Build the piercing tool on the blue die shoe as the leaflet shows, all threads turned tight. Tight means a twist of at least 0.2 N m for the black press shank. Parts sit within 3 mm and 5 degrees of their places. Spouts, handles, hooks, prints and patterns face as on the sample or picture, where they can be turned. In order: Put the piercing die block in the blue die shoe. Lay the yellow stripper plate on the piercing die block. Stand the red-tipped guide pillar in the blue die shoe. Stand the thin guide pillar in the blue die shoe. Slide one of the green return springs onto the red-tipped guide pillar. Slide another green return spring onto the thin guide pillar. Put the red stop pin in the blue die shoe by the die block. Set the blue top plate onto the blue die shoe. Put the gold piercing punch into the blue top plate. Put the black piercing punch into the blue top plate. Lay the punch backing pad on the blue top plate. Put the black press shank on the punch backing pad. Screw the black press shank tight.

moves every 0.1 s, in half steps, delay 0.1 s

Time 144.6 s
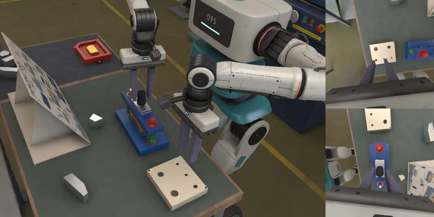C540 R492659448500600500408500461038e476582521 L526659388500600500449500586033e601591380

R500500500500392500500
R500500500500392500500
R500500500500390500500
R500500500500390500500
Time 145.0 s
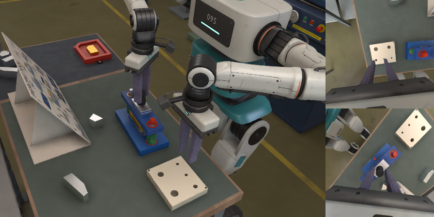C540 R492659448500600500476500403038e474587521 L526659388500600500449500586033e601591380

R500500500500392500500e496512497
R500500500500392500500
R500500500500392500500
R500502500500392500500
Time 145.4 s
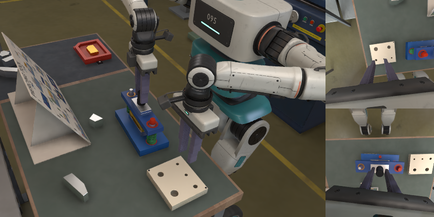C540 R492659448500600500546500411038e473589521 L526659388500600500449500586033e601591380

R500502500501394502500
R500500500501408502500
R500500500500430500462
R500500500500462500500
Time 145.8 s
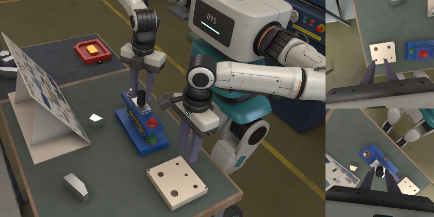C540 R492659448500600500595500469038e472594520 L526659388500600500449500586033e601591380

R500500500500486500500
R500500500500498500500
hold
hold
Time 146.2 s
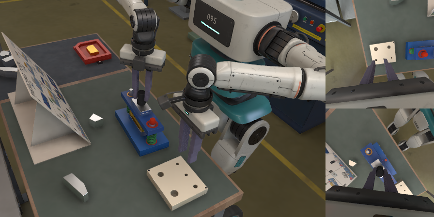C540 R492659448500600500597500474026e472594520 L526659388500600500449500586033e601591380

R500500500500506500500
R500500500500528500500e503490501
R500500500500554500500
R500500500500582500500
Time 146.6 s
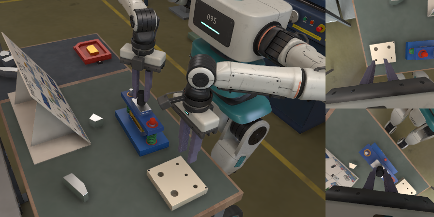C540 R492659448500600500592500461026e472593521 L526660388500600500449500586033e601591380

R500500500500600500500
R500500500500608500500
R500500500500610500500e505480502
R500500500500610500500
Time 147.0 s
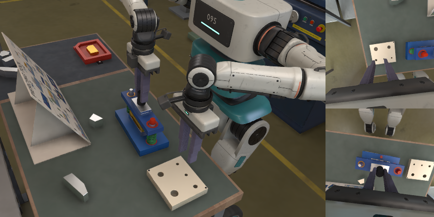C540 R492660448500600500540500409026e473591521 L526659388500600500449500586033e601591380

R500500500500608500500
R500500500500608500500
R500500500500610500500
R500500500500610500500e510476501
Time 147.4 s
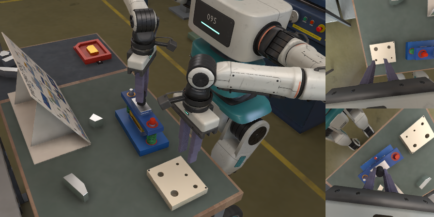C540 R492660448500600500461500408026e474587521 L526659388500600500449500586033e601591380

R500500500500610500500
R500500500500610500500
R500500500500608500500
R500500500500608500500
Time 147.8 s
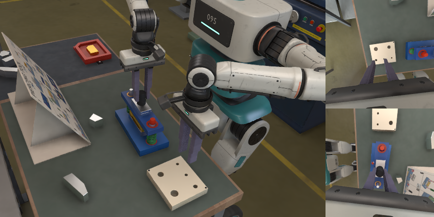C540 R492660448500600500403500477026e477581521 L526659388500600500449500586033e601591380

R500500500500610500500e513474499
R500500500500610500500
R500500500500610500500
R500500500500610500500
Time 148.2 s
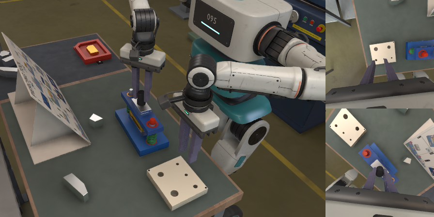C540 R492660448500600500412500547026e479577521 L526659388500600500449500586033e601591380

R500500500500608500500
R500500500500608500500e525470495
R500500500500610500500
R500500500500610500500
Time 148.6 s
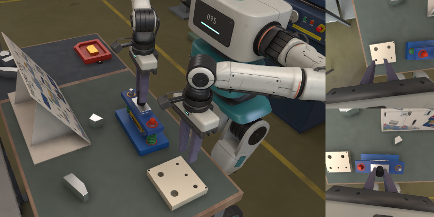C540 R492660448500600500485500599026e484570520 L526660388500600500449500586033e601591380

R500500500500610500500
R500500500500610500500
R500500500500608500500
R500500500500608500500
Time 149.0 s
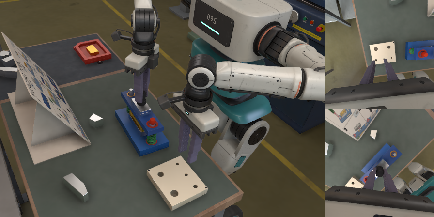C540 R492660448500600500562500578026e490565518 L526659388500600500449500586033e601591380

R500500500500606500500
R500500500500592500500
R500500500500570500500
R500500500500538500500
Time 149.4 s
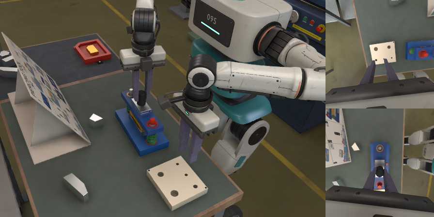C540 R492660448500600500596500527026e495561517 L526659388500600500449500586033e601591380

R500500500500512500500
R500500500500502500500
hold
R500500500500500500512
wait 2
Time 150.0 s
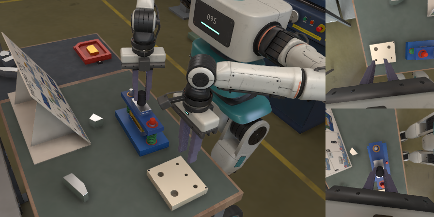C540 R492660448500600500599500516026e497560516 L526659388500600500449500586033e601591380

hold
hold
hold
R500500500500494500500
